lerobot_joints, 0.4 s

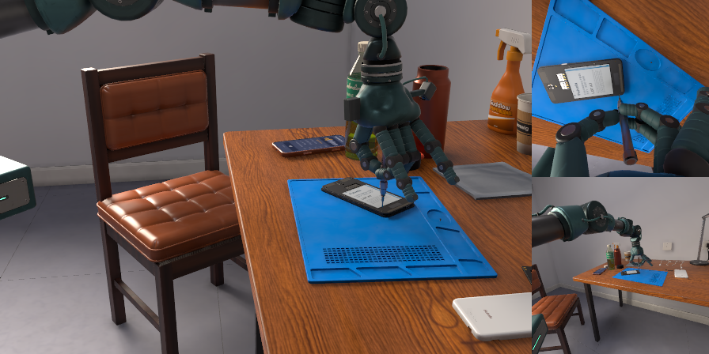R joints -39 69 35 12 72 45, 673 480 69, 9 -1 -100, 95 -31 9, 0, tips 0 -10 127, 35 104 128, 12 6 130, -12 6 130, -35 89 140. Camera 1051 -299 404, -57 73 -37, 79 61 -1
{"j1.pos": -38.7, "j2.pos": 69.0, "j3.pos": 34.7, "j4.pos": 12.3, "j5.pos": 72.2, "j6.pos": 44.8, "grip.pos": 0, "thumb_x.pos": 0.0, "thumb_y.pos": -10.2, "thumb_z.pos": 127.4, "index_x.pos": 34.5, "index_y.pos": 103.6, "index_z.pos": 127.9, "middle_x.pos": 11.5, "middle_y.pos": 6.0, "middle_z.pos": 129.8, "ring_x.pos": -11.5, "ring_y.pos": 6.1, "ring_z.pos": 129.7, "little_x.pos": -34.5, "little_y.pos": 89.5, "little_z.pos": 139.7}

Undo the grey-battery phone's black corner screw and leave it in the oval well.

{"j1.pos": -39.4, "j2.pos": 71.3, "j3.pos": 29.8, "j4.pos": 17.7, "j5.pos": 75.9, "j6.pos": 85.4, "grip.pos": 0, "thumb_x.pos": 0.0, "thumb_y.pos": -7.1, "thumb_z.pos": 125.7, "index_x.pos": 34.5, "index_y.pos": 103.7, "index_z.pos": 127.9, "middle_x.pos": 11.5, "middle_y.pos": 3.4, "middle_z.pos": 128.5, "ring_x.pos": -11.5, "ring_y.pos": 3.0, "ring_z.pos": 128.5, "little_x.pos": -34.5, "little_y.pos": 91.4, "little_z.pos": 138.3}
